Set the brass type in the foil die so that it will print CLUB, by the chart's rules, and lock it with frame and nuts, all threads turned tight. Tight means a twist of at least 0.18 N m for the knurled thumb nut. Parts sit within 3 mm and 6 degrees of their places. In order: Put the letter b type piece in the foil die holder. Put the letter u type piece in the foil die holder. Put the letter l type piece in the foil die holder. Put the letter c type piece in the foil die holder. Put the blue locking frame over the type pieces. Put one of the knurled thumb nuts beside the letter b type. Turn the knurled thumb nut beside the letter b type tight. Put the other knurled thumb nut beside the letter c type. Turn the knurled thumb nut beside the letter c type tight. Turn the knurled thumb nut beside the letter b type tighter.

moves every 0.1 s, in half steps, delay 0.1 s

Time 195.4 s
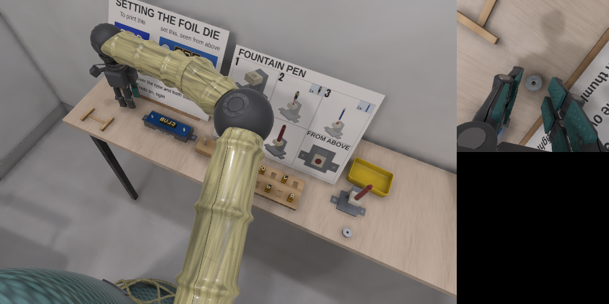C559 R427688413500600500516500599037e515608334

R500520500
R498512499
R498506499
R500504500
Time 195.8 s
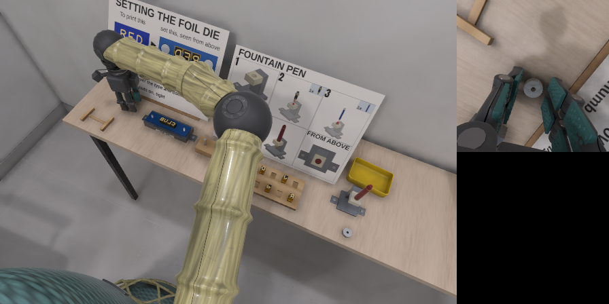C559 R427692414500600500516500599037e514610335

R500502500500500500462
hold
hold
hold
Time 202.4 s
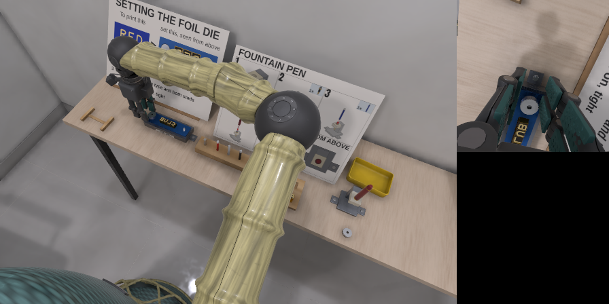C559 R445685398500600500541499591030e538599324

R558500469
R538500485
R513500505
R480500522
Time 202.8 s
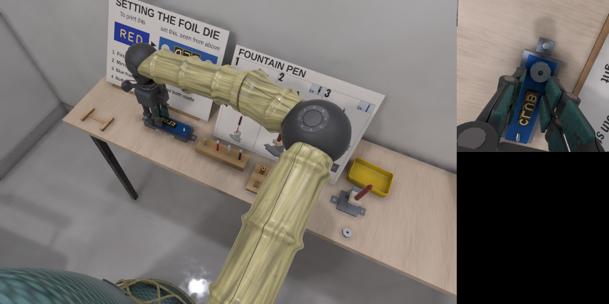C559 R454684394500600501541499591029e545598321

R453502526
R440502530
R443502529
R461500512
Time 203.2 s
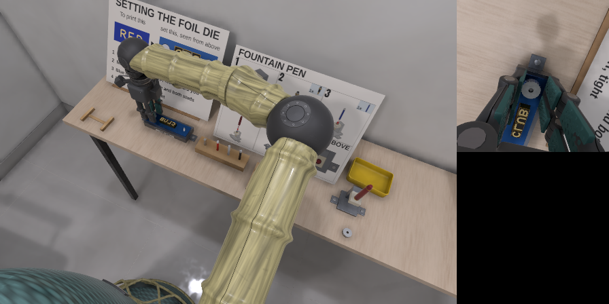C559 R445685399500600499541501591030e534600326

R484500491
R518498477
R548498472
R561500467
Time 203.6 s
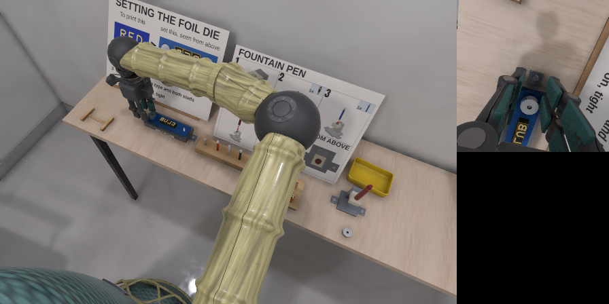C559 R444685398500600500541499591030e537599324

R558500469
R538500485
R515500506
R481500520
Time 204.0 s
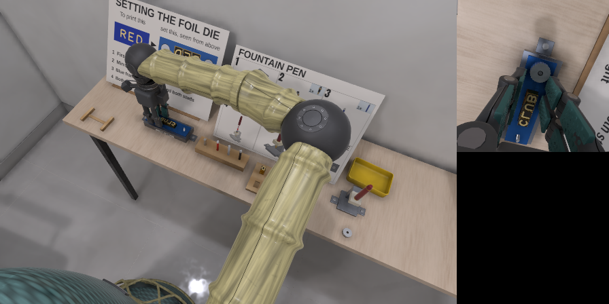C559 R454685394500600501541499591029e544598321

R453502526
R440502532
R441500528
R461500510
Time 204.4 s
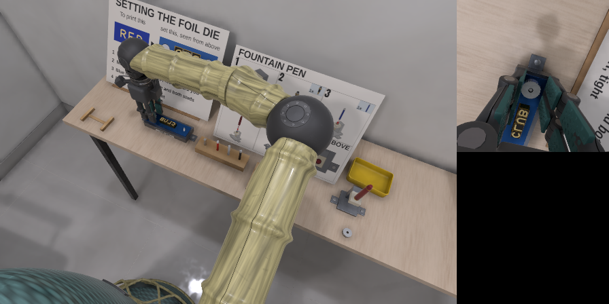C559 R445685399500600499541501591030e534600326

R486500492
R520498478
R546498471
R561498467
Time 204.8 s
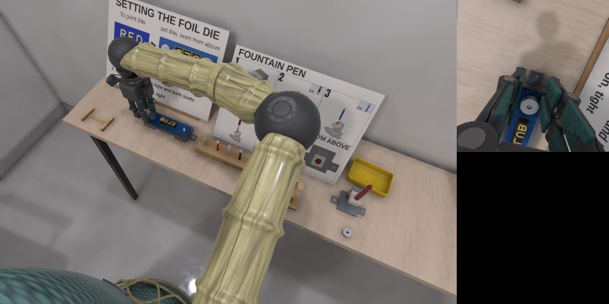C559 R445685398500600500541499591030e537599324

R558500468
R535500478
hold
hold
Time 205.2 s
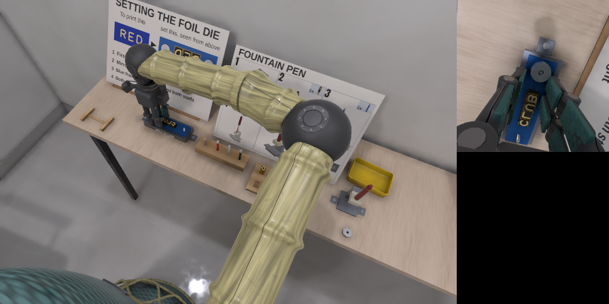C559 R454685393500600501541499591030e545598320

hold
R500500504
R500500515
R478500523
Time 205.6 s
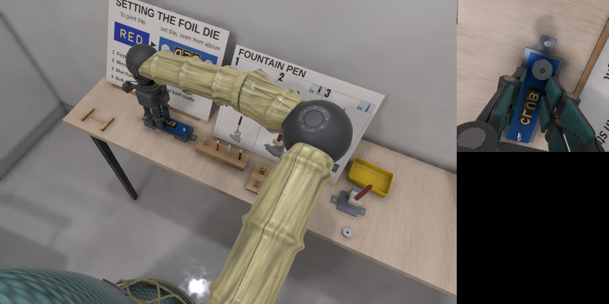C559 R454685394500600500542499591029e545598320

R454502522
R461502512
R483500493
R521498476
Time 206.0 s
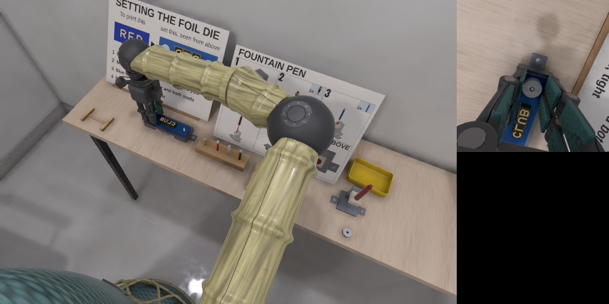C559 R448686397500600500541500591028e539599324

R545498473
R535498478
hold
hold
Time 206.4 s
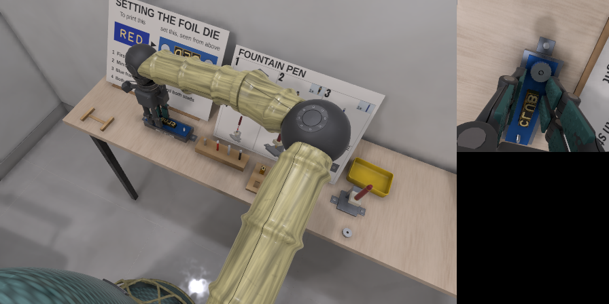C559 R454685393500600501542499591030e545598320

R497500497
hold
R497498497
R496484498
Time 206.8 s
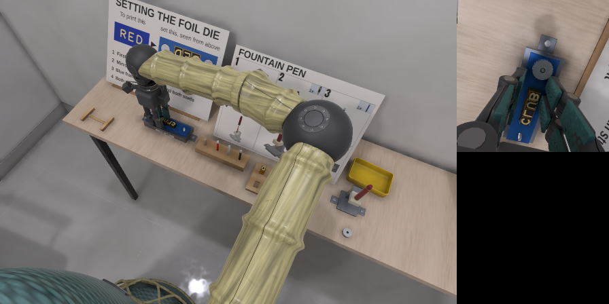C559 R454685393501600500542499591030e545598320

R499466497499498502508
R511448489499496502500
R529444482500492500500
R551454469500484500500
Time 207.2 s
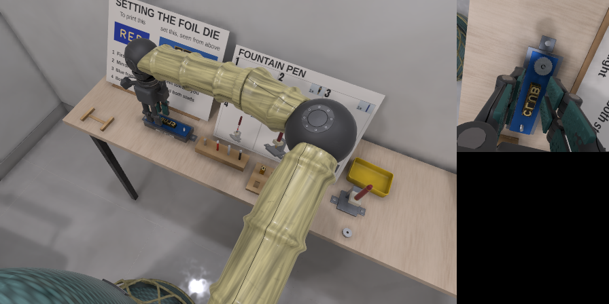C559 R455679392500600500541500591037e546595318

R569466457500476500500
R586470447498472499500
R597468442498470499500
R600472439498470499500
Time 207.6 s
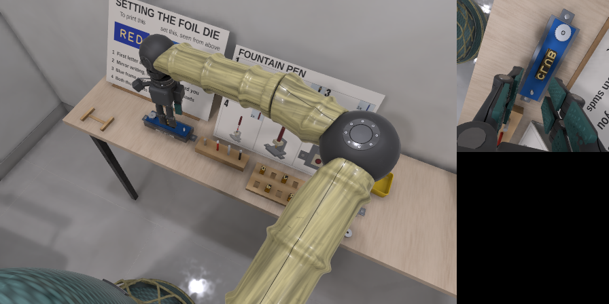C559 R472670382500600500523500597038e565590303

R601476437498468499500
R602482436498468499500e587512414
R601486437498468499500
R603492438498468499500
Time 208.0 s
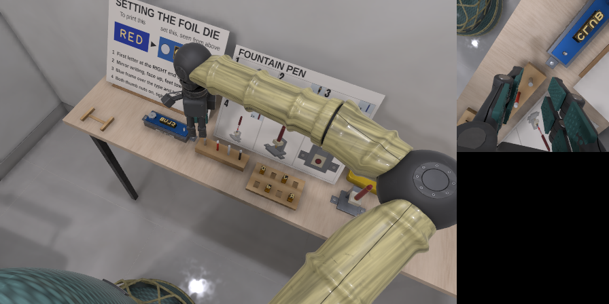C559 R491665370500600501502499600038e579591290

R605494437498466499500
R603496438498468499500
R603500438498468499500
R604500436498468499500e559532397
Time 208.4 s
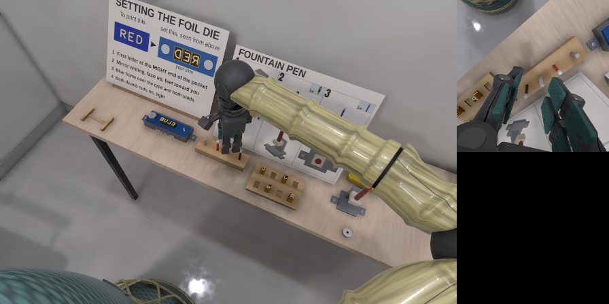C559 R514664356500600501478499597038e595595269

R604500436498468499500e554536394
R603500438498468499500
R603502438498466499500
R603502438498466499500
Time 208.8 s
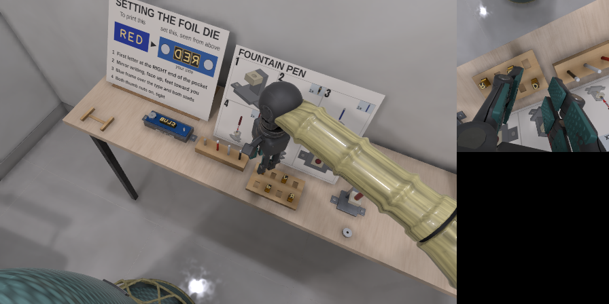C559 R536664343500600500455499589038e607601245

R603506438500468500500
R603512438499468497500
R601518437499468497500e518542397
R600522439498468499500e514548402
